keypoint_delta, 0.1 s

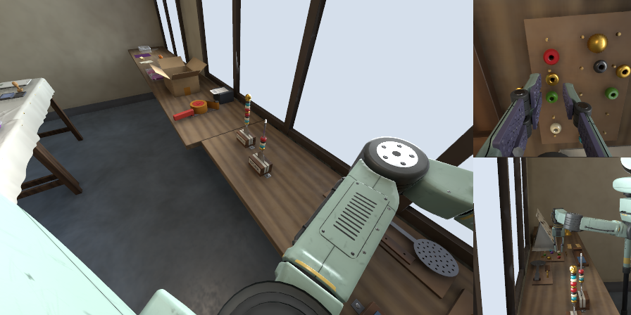R 520 493 -43, 0 100 0, 90 0 43, 28. Base. Camera 1337, 0 68 73, 100 0 0

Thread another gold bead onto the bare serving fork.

R500504500501500500501500500
